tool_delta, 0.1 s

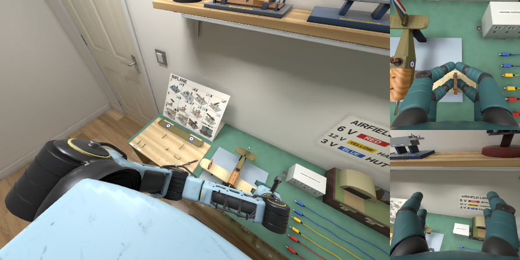R 468 141 87, 36 29 89, 92 5 -39, 112, tips 19 -66 131, 19 66 131, -19 66 131, -19 -66 131. L 289 612 154, 33 81 49, 83 -1 -56, 0, tips 19 7 130, 19 -7 130, -19 -6 130, -19 8 130. Base. Head 33 52. Camera 729, 0 79 62, 100 0 0

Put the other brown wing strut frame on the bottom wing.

R500500500500500500500 L500500500500500500520t500512501i500488501m500491501r500507501
